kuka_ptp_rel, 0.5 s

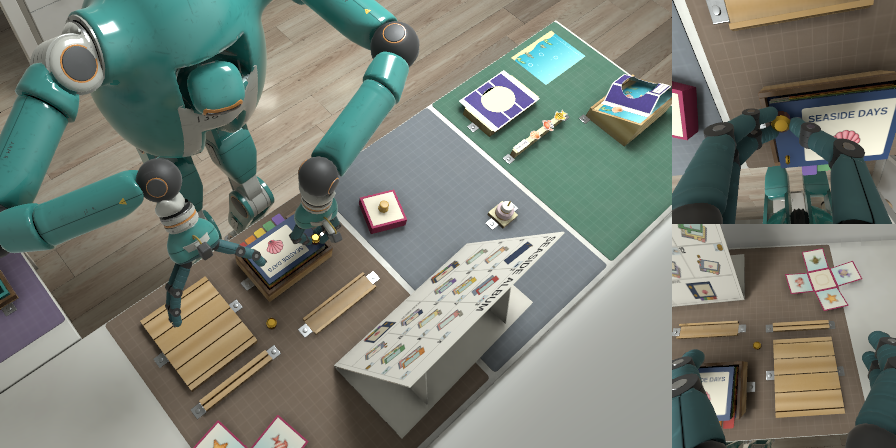R joints 52 68 -32 131 48 -90 153, 489 -253 995, 63 -3 -77, -1 -100 3, 126, tips 0 -93 133, 12 92 135, -12 91 135. L joints 98 30 -88 85 -87 76 -26, 460 -6 877, -1 1 -100, -18 -98 0, 11, tips 0 14 144, 12 -15 146, -12 -13 146. Torso joints 474. Base. Camera 913 -425 2016, -34 36 -87, 65 76 6

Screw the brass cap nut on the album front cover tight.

R: PTP_REL {A1 0.01, A2 0.05, A3 0.06, A4 0.06, A5 0.04, A6 -0.01, A7 0.02}
L: PTP_REL {A1 0.03, A2 0.41, A3 0.04, A4 0.98, A5 -0.44, A6 0.14, A7 -58.82}
L: GRIP(0.0)
L: SET_thumb({thumb_x 0.0, thumb_y 1.2, thumb_z 0.6})
L: SET_index({index_x 0.0, index_y -1.0, index_z 0.6})
L: SET_middle({middle_x 0.0, middle_y -1.5, middle_z 0.7})
